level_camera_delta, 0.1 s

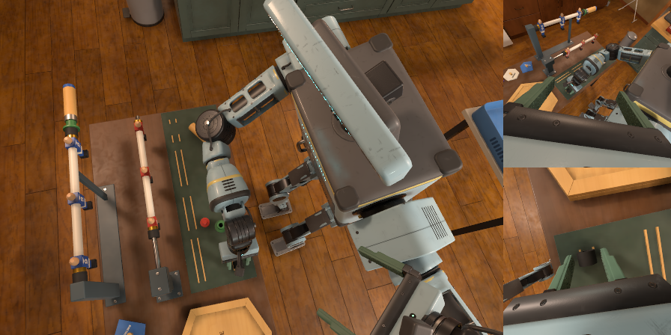R 51 1051 82, 3 94 -34, -97 -6 -24, 47. L 200 519 9, -56 66 51, 62 -8 78, 110. Base. Camera 1075, 8 93 37, 100 -9 0

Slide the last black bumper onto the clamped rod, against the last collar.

R501503499500500500500 L500500500 B500500500
